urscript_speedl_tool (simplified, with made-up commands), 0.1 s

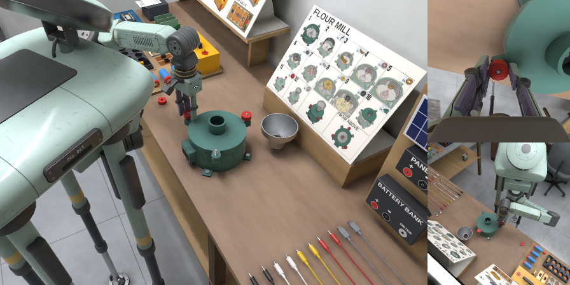R -83 728 852, 1 100 1, 69 0 -72, 32. Base. Camera 1651, 0 71 70, 100 0 0

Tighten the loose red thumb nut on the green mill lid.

speedl(in_tool([0.001, 0.005, 0.001, -0.02, 0.02, 2.17]), a=5)
rq_move(254)
set_base([0.000, 0.000, 0.00])
